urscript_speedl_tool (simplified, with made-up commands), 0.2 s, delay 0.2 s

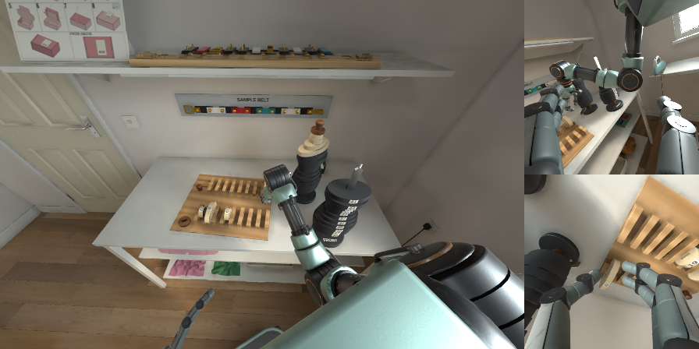R 48 595 490, 0 91 42, -94 15 -32, 28, tips 0 -23 145, 12 22 146, -12 22 147. L -79 475 38, 82 -5 56, 54 40 -75, 126, tips 0 75 145, 12 -74 147, -12 -74 147. Base. Head -26 43. Camera 784, 0 68 73, 100 0 0

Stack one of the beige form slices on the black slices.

right: speedl(in_tool([-0.002, 0.001, 0.002, 0.00, 0.00, 0.00]), a=5)
right: rq_move(197)
right: set_thumb([0.000, 0.000, 0.000])
right: set_index([0.000, 0.000, 0.000])
right: set_middle([0.000, 0.000, 0.000])
left: speedl(in_tool([-0.002, -0.003, 0.000, 0.00, 0.00, 0.00]), a=5)
left: rq_move(0)
left: set_thumb([0.000, 0.000, 0.000])
left: set_index([0.000, 0.000, 0.000])
left: set_middle([0.000, 0.000, 0.000])
set_base([0.183, 0.003, 0.06])
set_head([0.00, 0.00])
